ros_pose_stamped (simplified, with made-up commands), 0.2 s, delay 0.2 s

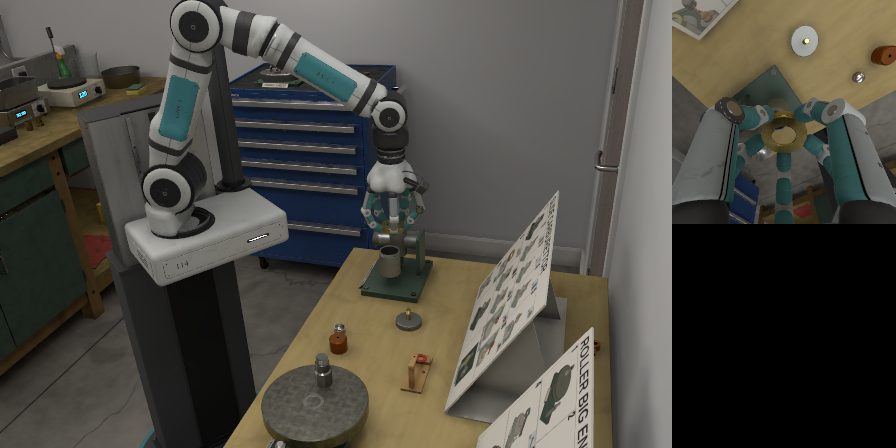R 368 366 193, 0 -1 -100, -80 -60 0, 46, tips 0 -31 146, 30 -10 146, 18 26 146, -18 25 146, -30 -10 146. Base. Camera 1330 -375 831, -75 47 -46, 56 83 -7
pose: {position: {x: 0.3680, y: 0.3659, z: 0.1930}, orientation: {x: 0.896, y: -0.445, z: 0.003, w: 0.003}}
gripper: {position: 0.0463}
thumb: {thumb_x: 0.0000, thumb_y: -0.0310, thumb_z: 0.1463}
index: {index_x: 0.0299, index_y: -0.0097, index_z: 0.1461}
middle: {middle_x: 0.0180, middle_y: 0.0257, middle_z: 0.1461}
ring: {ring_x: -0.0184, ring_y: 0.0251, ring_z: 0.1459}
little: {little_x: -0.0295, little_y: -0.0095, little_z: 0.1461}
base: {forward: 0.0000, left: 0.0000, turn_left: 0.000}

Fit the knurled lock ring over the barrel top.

pose: {position: {x: 0.3027, y: 0.4290, z: 0.1839}, orientation: {x: 0.935, y: -0.354, z: 0.001, w: 0.002}}
gripper: {position: 0.0316}
thumb: {thumb_x: 0.0000, thumb_y: -0.0218, thumb_z: 0.1426}
index: {index_x: 0.0167, index_y: -0.0052, index_z: 0.1406}
middle: {middle_x: 0.0120, middle_y: 0.0137, middle_z: 0.1411}
ring: {ring_x: -0.0116, ring_y: 0.0159, ring_z: 0.1416}
little: {little_x: -0.0181, little_y: -0.0060, little_z: 0.1415}
